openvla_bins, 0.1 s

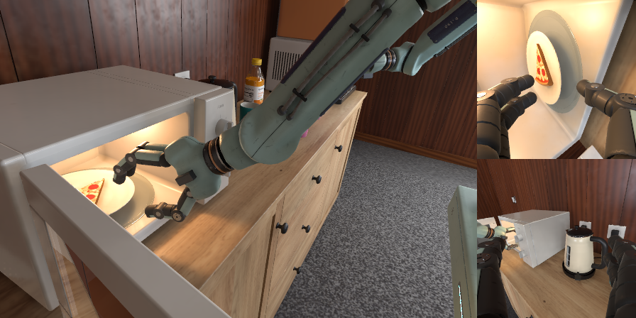R 249 -273 874, -97 11 -20, -23 -33 91, 152, tips 0 -92 177, 15 90 178, -15 90 178. L -186 63 586, -82 36 45, 50 83 25, 64, tips 0 43 177, 15 -44 178, -15 -44 178. Camera 448, 7 -88 -46

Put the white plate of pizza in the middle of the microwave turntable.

128 128 128 128 128 128 255 128 128 128 128 128 128 128 128 128 141 128 122 128 128 128 140 128 131 128 128 125 128 128 125 128
